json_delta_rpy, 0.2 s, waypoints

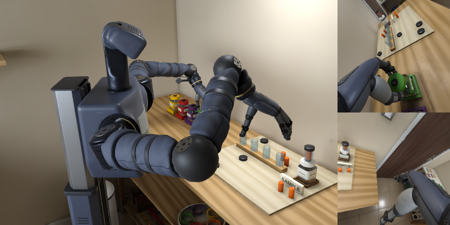R 486 -149 389, 0 0 -100, 100 0 0, 96, tips 15 -12 123, 21 106 124, 4 106 125, -13 107 122, -28 104 102. L 312 661 120, 0 0 -100, -73 69 0, 47, tips 16 -14 125, 24 -76 126, 6 -76 125, -10 -43 56, -22 -42 51. Base. Camera 323 -1098 857, -10 92 -39, 99 9 -5

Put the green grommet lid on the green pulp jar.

{"right": {"position": {"x": 0.6, "y": 0.3, "z": -0.3}, "rotation": {"roll": 0.0, "pitch": 0.1, "yaw": 0.0}}, "left": {"position": {"x": -0.7, "y": -1.0, "z": -1.2}, "rotation": {"roll": 0.0, "pitch": 0.0, "yaw": -27.0}, "grip": 0.33, "thumb": {"thumb_x": 1.4, "thumb_y": -30.4, "thumb_z": -7.1}, "index": {"index_x": -1.9, "index_y": 16.2, "index_z": -3.1}, "middle": {"middle_x": 0.0, "middle_y": 14.8, "middle_z": -4.1}, "ring": {"ring_x": -0.1, "ring_y": -0.2, "ring_z": -0.1}, "little": {"little_x": 0.3, "little_y": 0.0, "little_z": -0.1}}}
